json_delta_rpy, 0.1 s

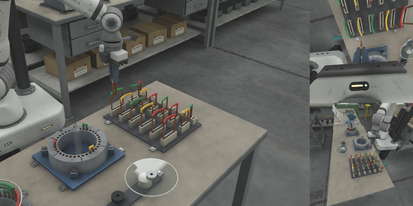R 333 330 1062, 0 0 -100, 100 -2 0, 4. Camera 1246 -345 1675, -60 59 -54, 68 73 3

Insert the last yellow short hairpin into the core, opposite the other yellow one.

{"arm": {"position": {"x": 0.5, "y": -24.6, "z": -1.2}, "rotation": {"roll": -0.1, "pitch": 0.4, "yaw": 0.6}, "grip": 0.00}}
